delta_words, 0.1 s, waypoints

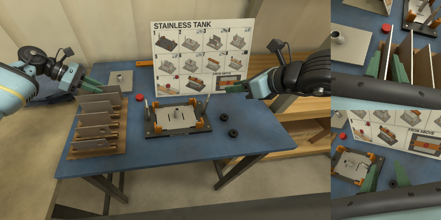R 224 313 362, -42 68 60, 82 0 58, 34. L -262 383 436, 77 63 10, 13 0 -99, 24. Base. Head -5 50. Camera 464, 0 77 64, 100 0 0

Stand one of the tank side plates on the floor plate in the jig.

R right 0 tipaway 0 L right 2 down 3 tipaway 0 B500500500 E502500
